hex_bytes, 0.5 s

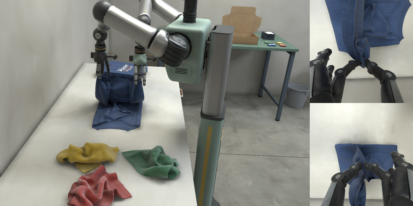R -59 616 1699, 1 100 0, 9 0 -100, 0, tips 0 -5 145, 23 78 145, 0 12 144, -23 77 145. L -277 613 1703, -1 100 0, -14 0 -99, 1, tips 0 14 145, 23 -78 145, 0 -4 147, -23 -78 145. Base. Camera 1625, 2 41 91, 100 -5 0

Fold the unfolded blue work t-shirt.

7BEA1EA138187FF614FFF80080080080080080080080080080080080083DA1DA15803803A07FFF800800800800800800800800800800800800800800800
